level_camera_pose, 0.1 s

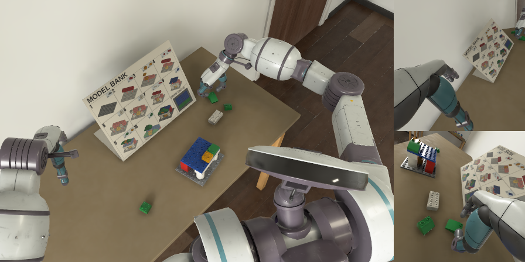R 60 1206 991, 0 100 0, -89 0 -46, 21, tips 24 29 134, 25 87 135, 9 54 93. L -397 907 501, -1 100 0, 27 0 -96, 119, tips 22 14 152, 30 -130 154, 6 -130 154. Base. Camera 1240, 0 84 55, 100 0 0
R515802498500600500411500454021t500500500i500500500m500500500 L401727375499600500527500404119t500500500i500500500m500500500 B500500500

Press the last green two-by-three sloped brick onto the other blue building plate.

R515807497500600500411500454019t500502500i500498500
